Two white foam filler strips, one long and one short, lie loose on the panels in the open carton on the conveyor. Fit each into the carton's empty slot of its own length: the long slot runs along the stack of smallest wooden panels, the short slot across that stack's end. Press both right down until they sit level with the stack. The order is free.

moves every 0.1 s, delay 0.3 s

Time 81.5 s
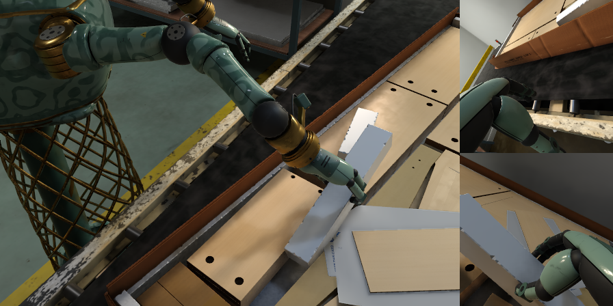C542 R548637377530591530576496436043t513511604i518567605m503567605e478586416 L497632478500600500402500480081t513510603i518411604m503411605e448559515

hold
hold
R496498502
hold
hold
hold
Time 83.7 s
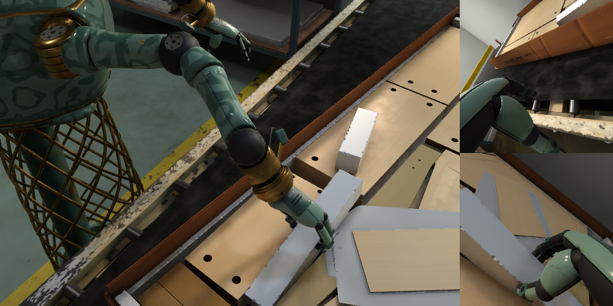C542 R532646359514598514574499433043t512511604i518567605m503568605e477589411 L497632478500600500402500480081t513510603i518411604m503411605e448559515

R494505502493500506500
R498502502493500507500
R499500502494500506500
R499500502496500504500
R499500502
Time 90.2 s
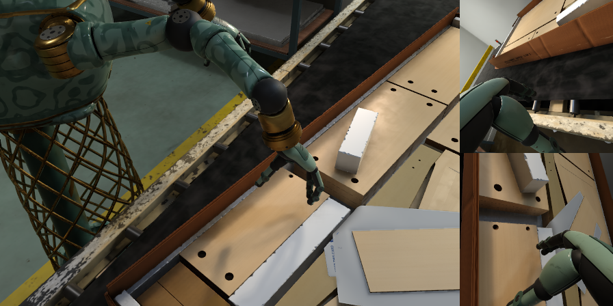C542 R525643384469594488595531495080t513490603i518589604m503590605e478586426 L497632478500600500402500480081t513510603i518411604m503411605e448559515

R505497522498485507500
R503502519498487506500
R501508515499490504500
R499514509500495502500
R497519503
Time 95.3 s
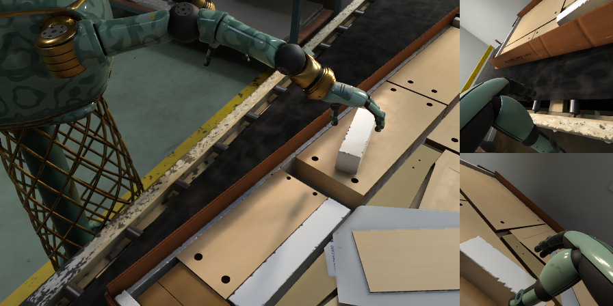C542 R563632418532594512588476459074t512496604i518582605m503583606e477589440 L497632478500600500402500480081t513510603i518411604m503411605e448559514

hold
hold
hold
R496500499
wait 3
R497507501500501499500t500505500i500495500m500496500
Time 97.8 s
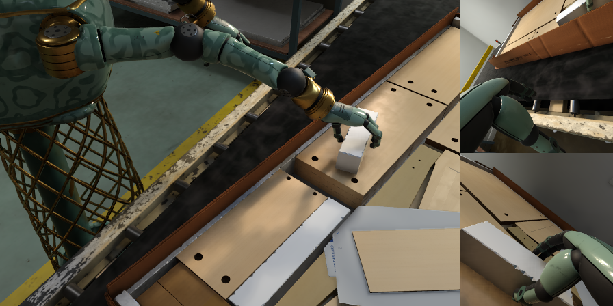C542 R565644419534593512586474457055t512506605i518573605m504573605e478597437 L497632478500600500402500480081t513510603i518411604m503411605e448559514

Rt500501500i500499500m499500500
Rt501510499i500494499m500498499
Rt501520497i500488498m500495499
Rt502526494i499484497m501492498
Rt502522496i499486498m500493499
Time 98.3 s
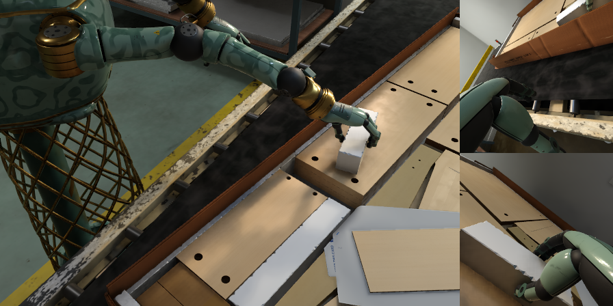C542 R565644419534593512586474457045t513509605i518567605m503567605e478597437 L497632478500600500402500480081t513510603i518411604m503411605e448559514

Rt501519497m500492499
Rt501514498i500489499m500494500
Rt501511498i500492499m500496499
Rt501508499i500494499m500497499
R494499498t500506499i500495499
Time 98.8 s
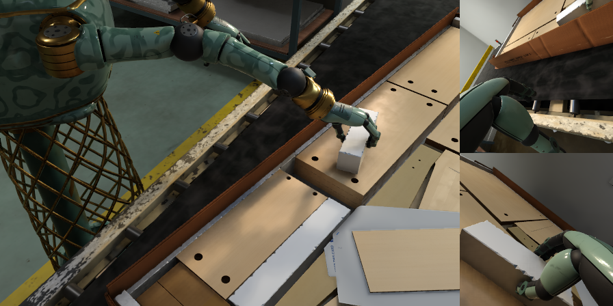C542 R565644419534593512586474457040t513512605i517566605m503565605e478597437 L497632478500600500402500480081t513510603i518411604m503411605e448559514

R491497495500498500500t500505500i500497500m500498500
R485497489500495500500
R478498482500491500500t500508500i500496500
R473499475500488500500t500510499i500494499m500497499
R469499470499486500500
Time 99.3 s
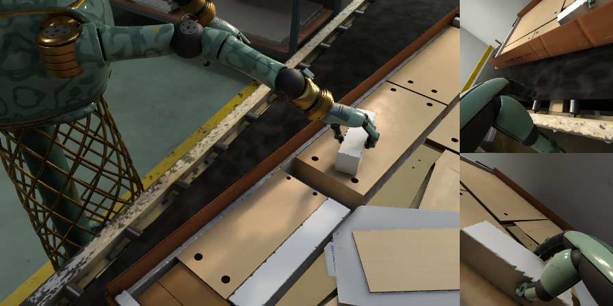C542 R564644417534593513587474459043t513510605i518566605m503565605e478596437 L497632478500600500402500480081t513510603i518411604m503411605e448559514

R470499470499486500500t500508499
R473500474500487500500i500496500
R479502480500490501500t501507499m500498500
R486502488500494501500
R492502495499497500500
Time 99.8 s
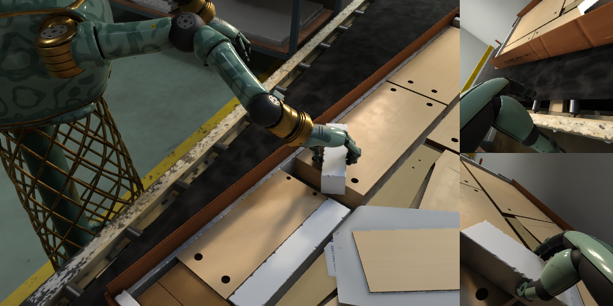C542 R550643402531593520594473480041t512511605i518565605m503565605e478590433 L497632478500600500402500480081t513510603i518411604m503411605e448559514

R495501499499499500500t500506500
Rt499505500
hold
hold
Rt499503500i500498500m500499500
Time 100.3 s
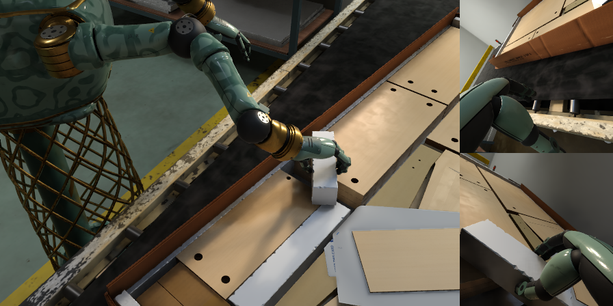C542 R545644397529593522596473489042t514512604i518566606m503566605e479590427 L497632479500600500402500480081t513510603i518411604m503411605e448559515

Rt500501500i500499500m500499500
R499501501500500500500t500498500i500501500m500502500
Rt500497500i500503500m500503500
Rt500496500i500504500m500504500
Rt500492500i500508500m500508500
Rt499487500i500513500m500514500
hold
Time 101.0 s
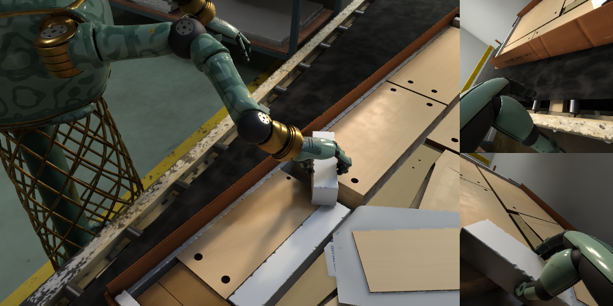C542 R545644397528593523596474489046t514510605i518568606m503568605e479590427 L497632478500600500402500480081t513510603i518411604m503411605e448559514

hold
R498499501
hold
hold
hold
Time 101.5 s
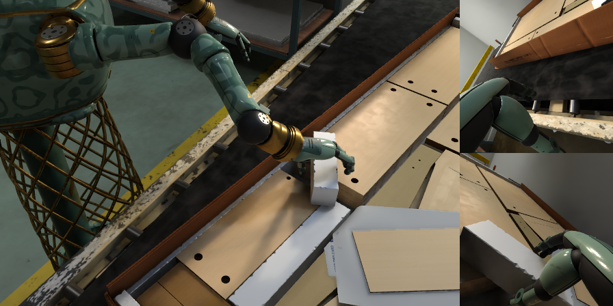C542 R545644397528593523596474488074t513496605i518582606m503583605e479590427 L497632478500600500402500480081t513510603i518411604m503411605e448559515

Re500495492
Re499488487
Re498486484
Re497487483
R498496501
R498492501e498494495
R498488503497500502500
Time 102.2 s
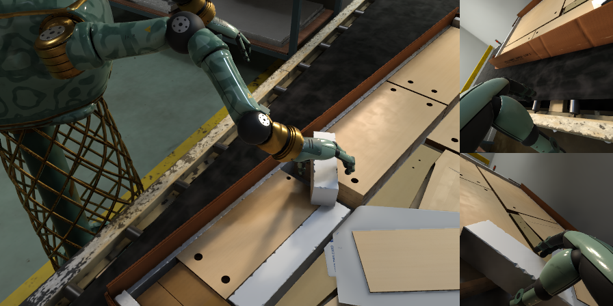C542 R545644397528593523596474488074t513496605i518582606m503583605e478585423 L497632478500600500402500480081t513510603i518411604m503411605e448559515

R498486505494501503500
R499488508490502504500
R500491510487502506500
R500494510486502507500
R500495510485502507500
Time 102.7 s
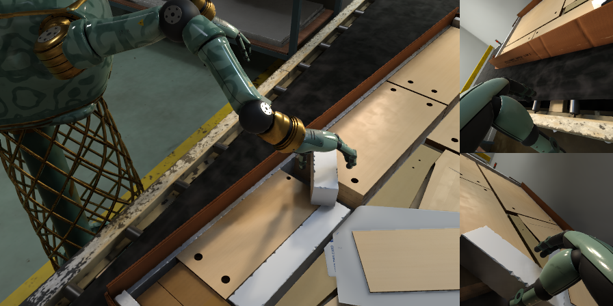C542 R545640397526595518596476489074t513496605i518582606m503583605e476578423 L497632478500600500402500480081t513510603i518411604m503411605e448559515

R500495509485502506500
R500495509485502506500
R499495510485502507500
R499495510486502507500
R500496510486503506500
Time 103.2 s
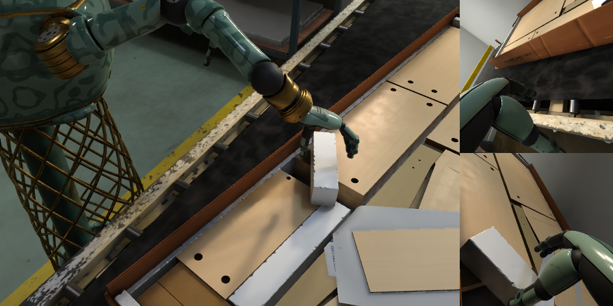C542 R546637402514599491598485490074t513496605i518582606m503583605e475577436 L497632478500600500402500480081t513510603i518411604m503411605e448559515

R500496510485503506500
R499497509486502506500
R498497507489502505500
R498498505492502504500
R498498503495501502500
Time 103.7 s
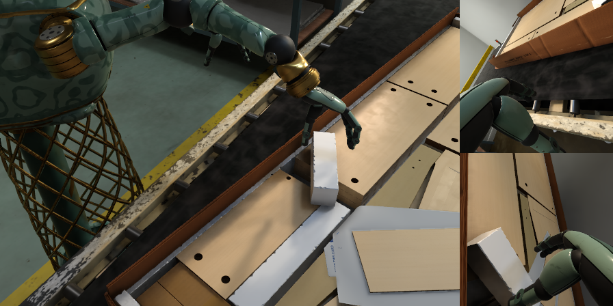C542 R547634406500593463599496489074t513496605i518582606m503583605e474585446 L497632478500600500402500480081t513510603i518411604m503411605e448559514

R497500500500500500500
hold
R497499500
hold
hold
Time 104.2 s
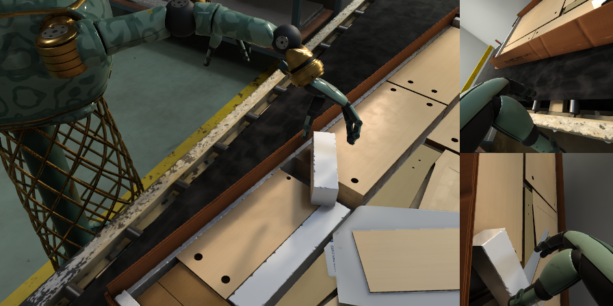C542 R547633408493588452599500487074t513496605i518582606m503583605e474590448 L497632478500600500402500480081t513510603i518411604m503411605e448559514

Rm500499500 L498500502
Rt500509500i500492500m500491500 L497500505500499500500
R497501500t500511500i500490500m500488500 L495499509
R496507500t500510500i500491500m500488500 L492498516500497500500
R496513499499500500500t500510500i500491500m500489500 L490497524500495500500
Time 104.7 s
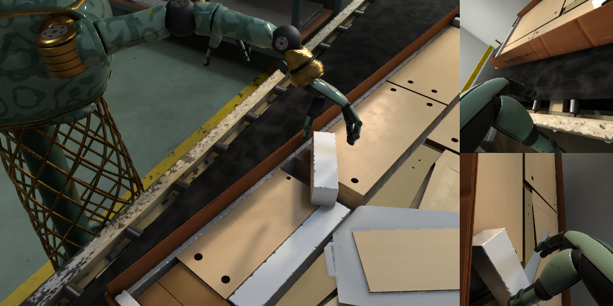C542 R547633407494588453599500487073t513496605i518582606m503582605e474589447 L497632479500600500402500480081t513510603i518411604m503411605e448559515

R497517498498500500500t500508500i500492500m500495500 L488497532500494500500
R497519498t500503500i500497500m500496500 L486497536500494500500
R497516498499501500500t500503500i500497500 L486497533500495500500
R497512499t501503499i500496499m500498499 L488497527500495500500
R497508498t501508499i500493499m501497499 L493498518501496500500
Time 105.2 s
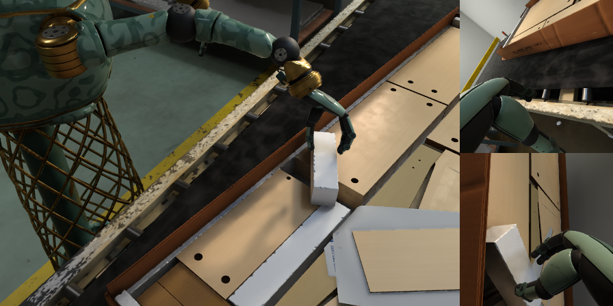C542 R547640406493587451599500487042t513512605i518567606m503566605e474592447 L493630491500600500404500472081t513510603i518411604m503411605e444555522

R498506498500500500500t502509499 L496500510
Rt502510499i500493499m501495500 L499500504
Rt503512499i500493499 L500500500
Rt503513499i500492499m500495500 L500500498500499500500
Rt503514498m500495499
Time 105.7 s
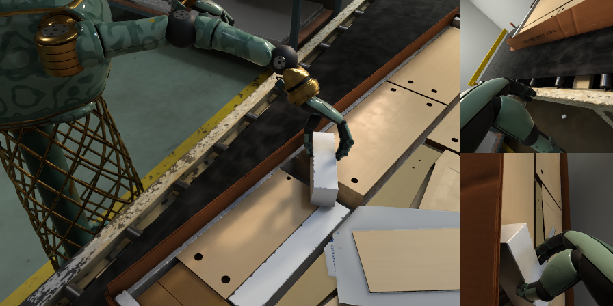C542 R547643406494586450599499486041t511512604i518565605m503565605e475596447 L488629503500600500406500466081t513510603i518411604m503411605e439553530

Rt503515498i500491499
Rm500495499
Rt503513498i500493499
Rt503511499i500494499m500496500
Rt503510499 L499500498
Rt503509499i500495499
Rm501497500
Ri500496500
Ri500495500
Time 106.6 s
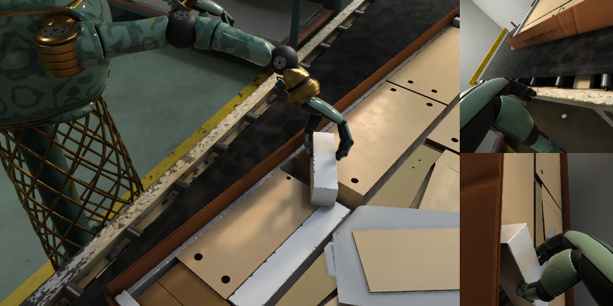C542 R547643406494586450599499486040t511512604i518564605m503565605e475596446 L488629502500600500406500466081t513510603i518411604m503411605e439553530

R497502498t504512499m500496499
R497497498t504511499i500494499
R498490498500498501500t503510499
R498482497500495500500
R497482496499491500500t500508500i499495500m500497500
R497490495497486501500
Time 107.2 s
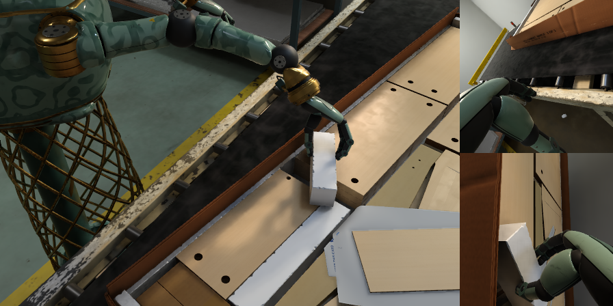C542 R547642406493586450599500486040t514512604i518565605m503565605e475596447 L489629502500600500406500466081t513510603i518411604m503411605e439553530

R497496495496484502500t499509499 L498500501500500500500
R498499494497483501500t499508499i500495499
R498500494497483501500t499507499i500496499m501498499
R497500494496483502500t500506499i500497499
R496499495496482502500e501482481
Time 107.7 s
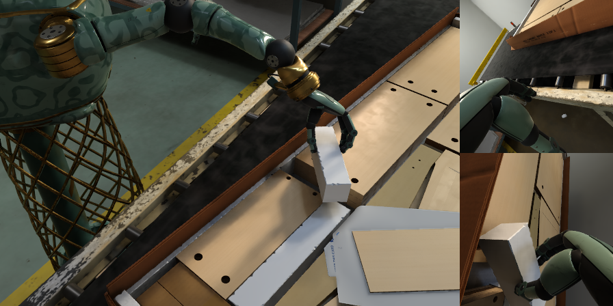C542 R547636403504584446600502509041t513512605i517565606m503565605e474587446 L488629502500600500406500466081t513510603i518411604m503411605e438552530

R495499495497482501500t500509499i500495499m500497499
R494499496496482501500t500513498i500492499m500495499
R494500497496482502500t500515498i500491499
R494500497496483502500m500494499
R494500498496483501500t501513498i500492499m500495499
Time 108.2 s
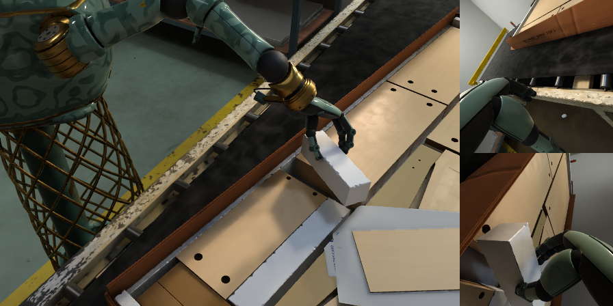C542 R548636400520581446591505541041t513511604i518565605m504565605e474576438 L489629502500600500406500466081t513510603i518411604m503411605e439552530

R493501499497484501500t501512499i500493499
R492503500497486501500t501510499i500494499m500496499
R492505502498490501500t500509499
R493508504t500509499i499495499
R494508504
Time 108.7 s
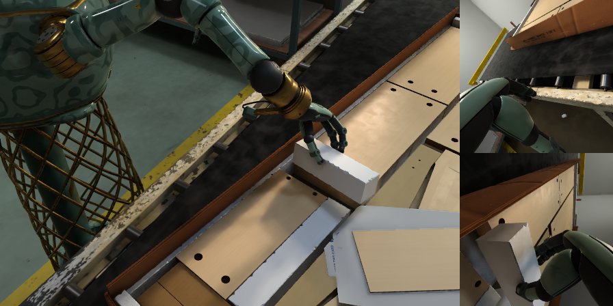C542 R546636399535579449573511567040t512512604i518564605m503565605e474572430 L489629502500600500406500466081t513510603i518411604m503411605e439552530

Rm500497500
hold
hold
hold
hold
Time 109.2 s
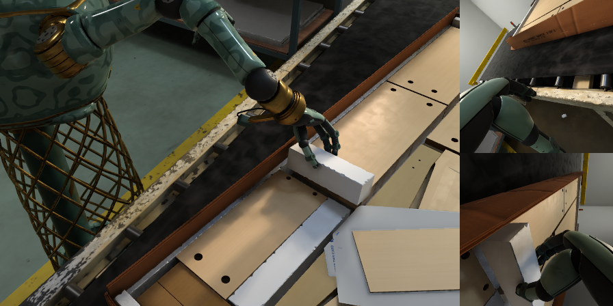C542 R544639400538578450569512571040t512512604i518565605m503565605e474572429 L489629502500600500406500466081t513510603i518411604m503411605e439552530

R499500501
R500500502
hold
hold
hold
R497499501499499499500
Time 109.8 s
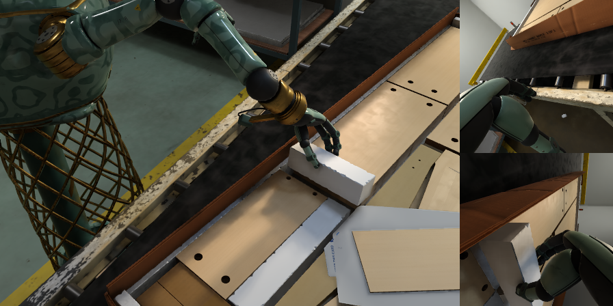C542 R545639400538578450569512571040t512512604i518565605m503565605e474572429 L489629502500600500406500466081t513510603i518411604m503411605e439552530

R496499501498499498500
R495499503498498496500
R494499504498498495500
R495499503498498496500
R496500502498499497500
R497502502
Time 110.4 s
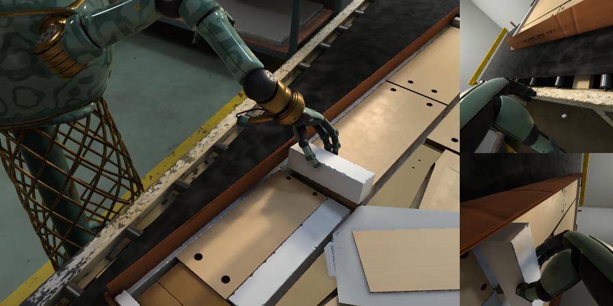C542 R544639401541576449568511572040t512512604i518565605m503565605e474572430 L489629502500600500406500466081t513510603i518411604m503411605e439552530

R497504502
R498505502
R498505503
R497506502503499498500
R495508500505499496500
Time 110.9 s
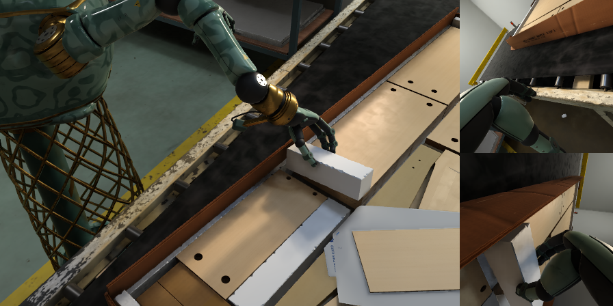C542 R543640401545573448568510573040t512512604i518565605m503565605e474572432 L489629502500600500406500466081t513510603i518411604m503411605e439552530

R494510499505499495500
R494511499504499496500
R495512500503499497500
R497512501
R498511501501500499500
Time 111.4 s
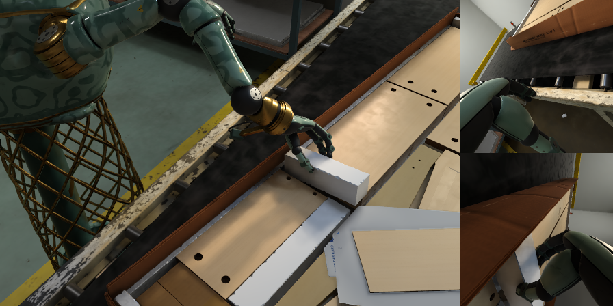C542 R542644402549573453567502574040t512512604i518565605m503565605e475575431 L489629502500600500406500466081t513510603i518411604m503411605e439552530

R498509501i501495500m500496499
R498505501
hold
R498500500t500508500
Rt500507500i500496500
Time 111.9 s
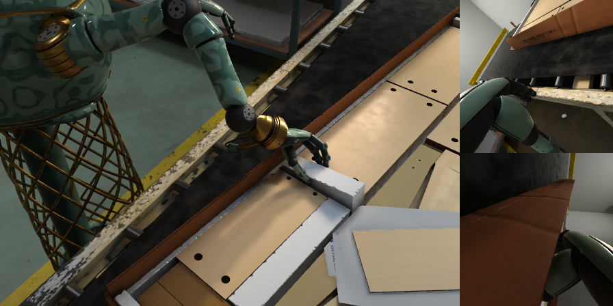C542 R542650401552573456567498574041t512512604i518565605m503565605e477579429 L489629502500600500406500466081t513510603i518411604m503411605e439552530

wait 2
Rt500504500i500498500m500498500
Rt500501500i500500499m500500501
Rt500499500i500502500m500502500
Rt500497500i500503500m500503500
Rt500496500i500504500m500504499
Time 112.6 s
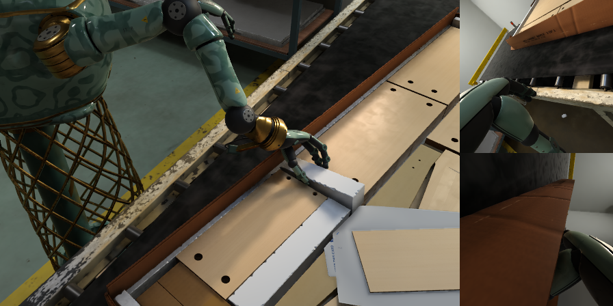C542 R541651401552573456567498574041t512511605i518565606m503565605e477580429 L489629502500600500406500466081t513510603i518411604m503411605e439552530

Rt500493500i501510500m500508500
Rt501487499i500518499m500515499
Rt501490500i500519499m500512500
hold
Ri499500500
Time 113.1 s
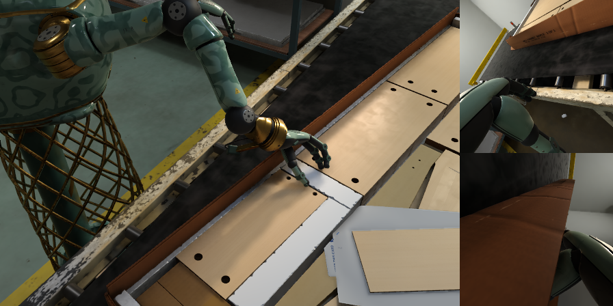C542 R541651401552573456567498574051t512506605i518570606m503570605e477580429 L489629502500600500406500466081t513510603i518411604m503411605e439552530

R498499501i500495501
hold
R498496501i500498500
R498491501
R499487497501500502500
